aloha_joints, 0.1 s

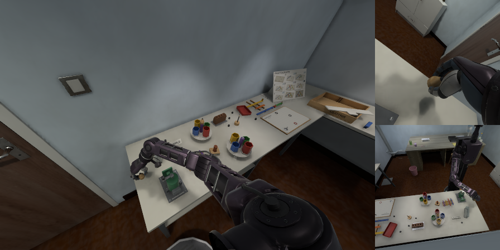R joints 43 16 -50 70 71 -68 -57, 504 7 85, 0 0 -100, 4 100 0, 23, tips 13 21 104, 20 56 105, 5 57 105, -8 34 50, -18 33 45. Torso joints 761. Base. Head -31 42. Camera 124 -44 709, 64 -38 -67, -51 -86 0
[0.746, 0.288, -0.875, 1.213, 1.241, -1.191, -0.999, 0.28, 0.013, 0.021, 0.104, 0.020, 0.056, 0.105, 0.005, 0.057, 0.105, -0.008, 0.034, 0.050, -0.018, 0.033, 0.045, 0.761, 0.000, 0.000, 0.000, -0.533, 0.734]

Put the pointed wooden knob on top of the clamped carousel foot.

[0.728, 0.421, -0.943, 1.454, 1.273, -1.181, -0.850, 0.10, 0.014, 0.031, 0.102, 0.019, 0.050, 0.104, 0.005, 0.052, 0.103, -0.008, 0.034, 0.049, -0.017, 0.033, 0.045, 0.761, 0.000, 0.000, 0.000, -0.533, 0.734]
